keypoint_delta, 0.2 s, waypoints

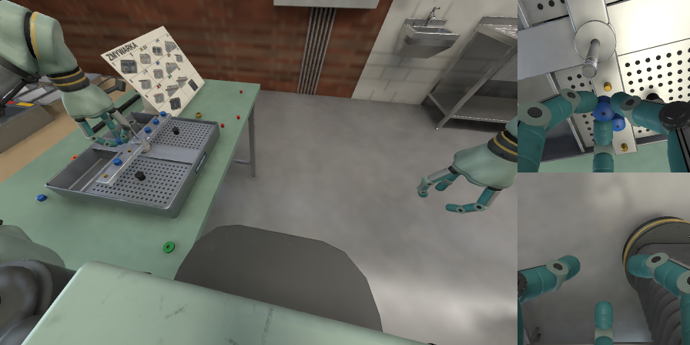R 451 369 227, 0 100 0, -66 0 -75, 48, tips 0 -32 147, 28 16 147, -28 16 147. L -404 324 386, 0 100 -1, 100 0 9, 14, tips 0 15 146, 13 -7 146, -13 -8 146. Base. Camera 472, 0 78 63, 100 0 0

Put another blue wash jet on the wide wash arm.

R500500500503500504497500497t500500500i500500500m499499500 L504499502488500498515500501t500489495i486509492m512508493 B500500500
